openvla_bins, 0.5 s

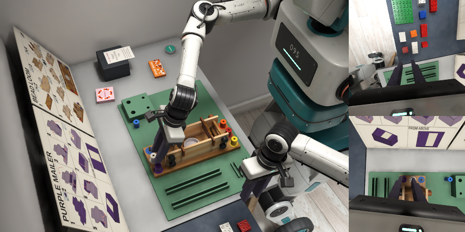R -57 124 1202, -31 67 67, -27 -74 62, 31. L 215 222 1053, -13 67 73, -91 21 -35, 31. Base. Camera 1114, 0 -63 -78

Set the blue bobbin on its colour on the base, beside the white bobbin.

102 65 139 125 197 194 62 128 128 128 128 128 128 61 128 128 128
